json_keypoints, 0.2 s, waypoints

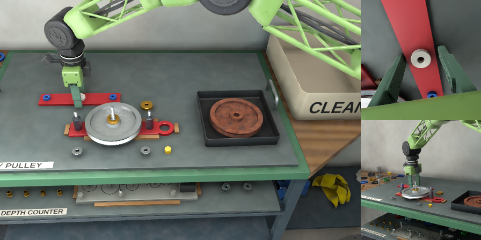R 1122 15 21, 0 0 -100, 39 -92 0, 59. Camera 567 758 775, 21 -70 -68, -94 -33 4
{"arm": {"points": [1122.6, 15.0, 140.7, 1107.1, 50.7, 20.6, 1137.8, -21.7, 20.8]}}

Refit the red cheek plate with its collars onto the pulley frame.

{"arm": {"points": [1122.3, 15.4, 136.7, 1107.1, 51.1, 16.5, 1137.8, -21.3, 16.9]}}
